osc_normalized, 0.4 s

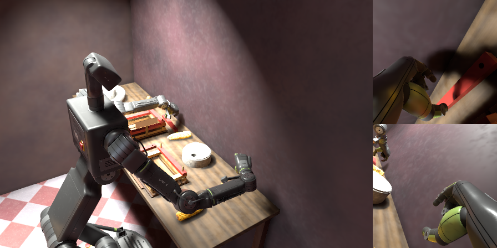R 606 -270 180, 42 54 -73, 34 65 68, 30, tips 15 16 124, 15 78 126, 6 43 74, -10 41 66, -22 39 60. L 654 451 62, 6 49 -87, -99 11 0, 30, tips 15 -15 125, 15 -78 125, 6 -43 74, -10 -40 66, -21 -39 60. Base. Camera -307 -1127 1175, 48 69 -53, 84 -54 5

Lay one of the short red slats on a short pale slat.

[0.000, 0.000, 0.000, 0.000, 0.000, 0.000, 0.37, 0.000, 0.000, 0.000, 0.000, 0.000, 0.000, 0.000, 0.000, 0.000, 0.000, 0.000, 0.000, 0.000, 0.000, 0.000, -0.007, -0.004, -0.102, 0.000, 0.001, 0.014, 0.36, 0.000, 0.000, 0.000, 0.000, 0.000, 0.000, 0.000, 0.000, 0.000, 0.000, 0.000, 0.000, 0.000, 0.000, 0.000, 0.000, 0.000, 0.000]
